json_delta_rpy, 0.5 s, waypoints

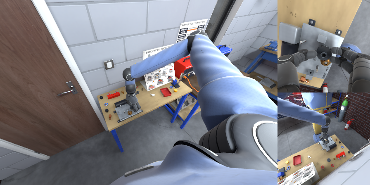R 634 -227 67, 2 -2 -100, -95 -31 -1, 37, tips 0 -31 159, 15 29 160, -15 29 160. Base. Camera 130 -42 816, 62 -30 -72, -44 -90 0

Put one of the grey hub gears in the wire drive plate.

{"arm": {"position": {"x": -0.2, "y": 0.6, "z": -17.3}, "rotation": {"roll": 0.0, "pitch": -0.1, "yaw": 0.0}, "grip": 0.15, "thumb": {"thumb_x": 0.0, "thumb_y": 17.9, "thumb_z": -9.2}, "index": {"index_x": 0.0, "index_y": -15.9, "index_z": -6.3}, "middle": {"middle_x": 0.0, "middle_y": -13.9, "middle_z": -6.1}}, "base": {"forward": 0.0, "left": -0.1, "turn_left": 0.0}}
